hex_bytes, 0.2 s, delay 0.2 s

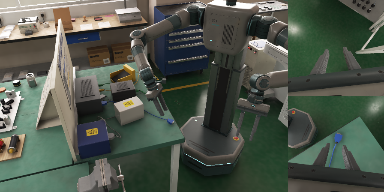R 84 897 1098, 37 91 -17, -44 1 -90, 43. L 439 796 776, -21 91 -37, -87 0 50, 49. Base. Camera 968, -2 58 82, 100 4 0

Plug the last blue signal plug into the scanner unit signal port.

8698188927C67D2873A9F8008008008008008009E6800800800
